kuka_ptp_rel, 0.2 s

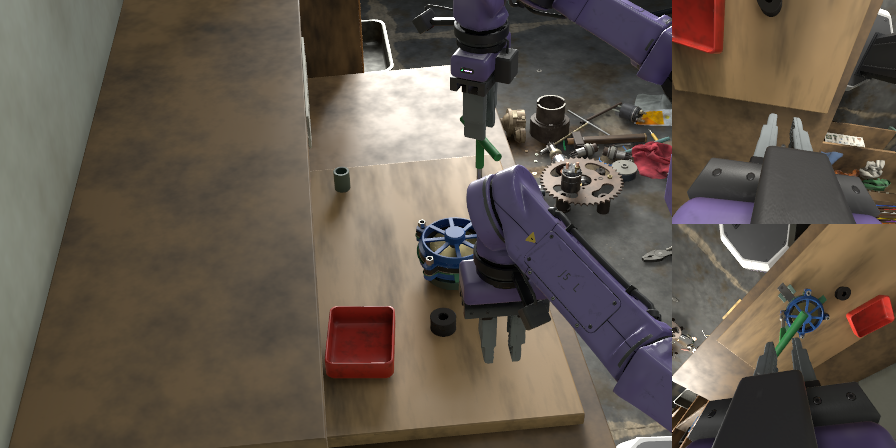R joints 113 37 102 103 -8 -143 -24, 412 -111 246, 0 0 -100, 45 89 0, 24. L joints 112 59 87 120 -31 -121 16, 416 201 131, 0 0 -100, -100 -5 0, 21. Torso joints 607. Base. Camera 538 1027 982, 6 -78 -62, -100 -1 -7

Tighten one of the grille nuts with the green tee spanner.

R: PTP_REL {A1 -0.03, A2 -0.11, A3 0.13, A4 -0.24, A5 0.34, A6 -0.43, A7 -23.78}
L: PTP_REL {A1 0.06, A2 -0.09, A3 -0.01, A4 -0.13, A5 0.11, A6 -0.08, A7 0.02}
